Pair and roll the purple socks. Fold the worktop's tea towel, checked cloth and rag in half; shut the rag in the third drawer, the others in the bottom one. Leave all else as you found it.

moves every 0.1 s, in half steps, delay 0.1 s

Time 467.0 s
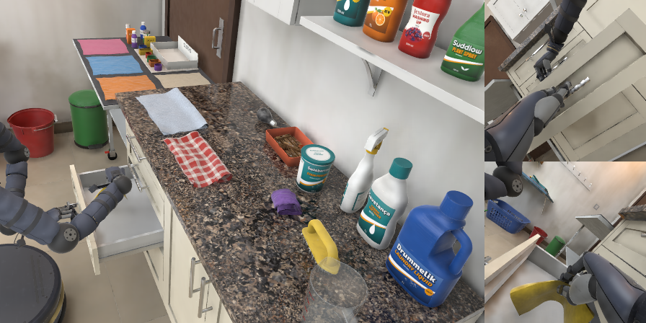C534 R391774582480589541461454580000t516537625i522551626m509551626r487548622l472549609e386740470 L357808548563570533438571468000t565404580i523418605m505416611r487421606l464386595e292755593

R490524518
R493516511
hold
hold
hold
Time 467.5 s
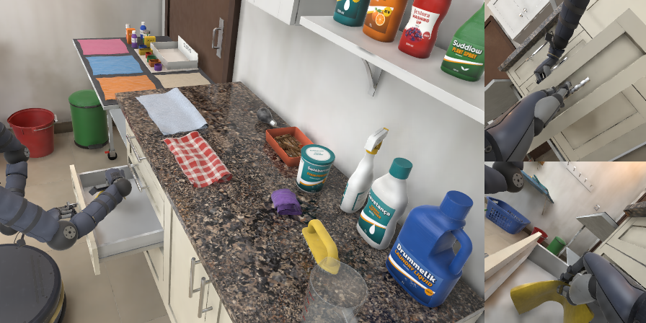C534 R389777584480588542461453579000t516537625i522551626m509551626r487548622l472549609e384741473 L357808548563570533438571468000t565404580i523418605m505416611r487421606l464386595e292755593

hold
hold
hold
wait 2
R500500502
R495506511498500500500
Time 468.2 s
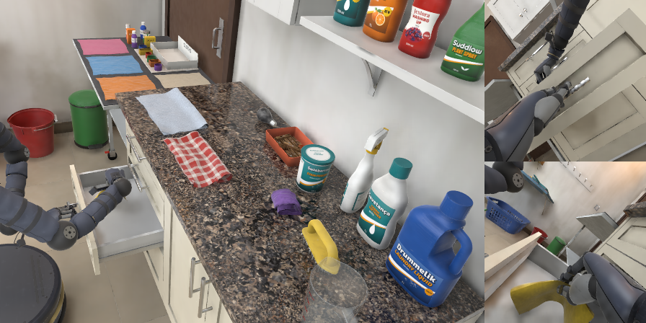C534 R389777584480588542461453579000t516537625i522551626m509551626r487548622l472549609e384741473 L357808548563570533438571468000t565404580i523418605m505416611r487421606l464386595e292755593

R491510521495500497500
R489514520493500496500
R492514515493500496500
R498514508495500497500
R501514502497500497500
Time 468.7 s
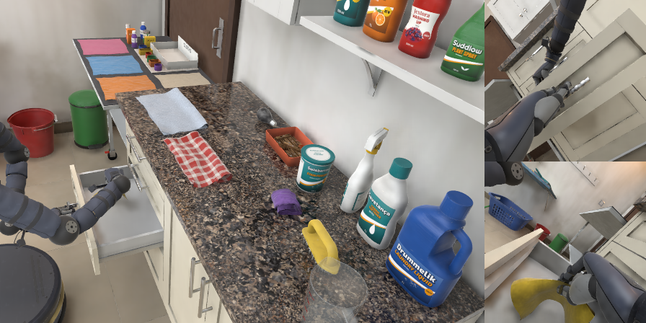C534 R388780588482591537460459582000t516537625i522551626m509551627r487548622l472549609e384740477 L357808548563570533438571468000t565404580i523418605m505416611r487421606l464386595e292755593

R503514495497500497500
R505514489496500499500
R510514484496500499500
R511516480e494506490
R511514480
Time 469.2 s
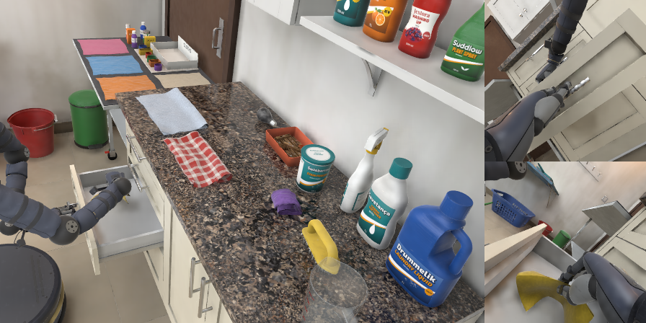C534 R390785585483592534459462583000t516537625i522551626m509551627r487548622l472549609e384740477 L357808548563570533438571468000t565404580i523418605m505416611r487421606l464386595e292754593

R508514481498500500500
R508514483
R508516483
R510514484
R510514484
